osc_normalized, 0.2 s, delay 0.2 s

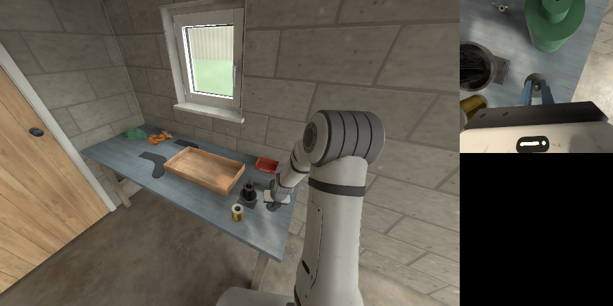R 525 15 57, 28 1 -96, 3 -100 -1, 17. Base. Camera 11 162 727, 81 11 -58, 14 -99 0

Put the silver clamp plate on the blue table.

[-0.001, -0.002, -0.064, 0.000, 0.000, 0.000, 0.99, 0.000, 0.000, 0.000]
